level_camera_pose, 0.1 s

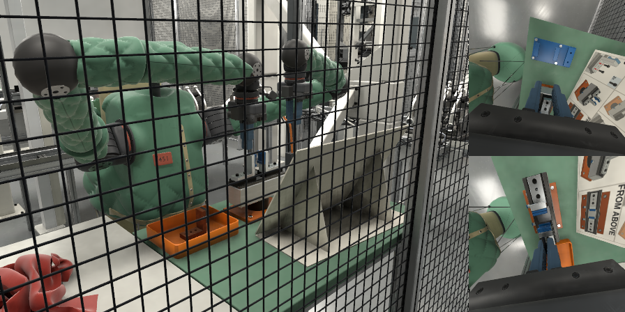R 30 277 1077, 0 100 0, 66 0 -75, 5. L 187 244 1254, 0 100 0, 66 0 -75, 22. Camera 1310, -1 28 96, 100 2 0
R507569519500600500566500425005 L547561563500600500566500425022

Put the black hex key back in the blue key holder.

R507568519500600499566499425000 L547561564
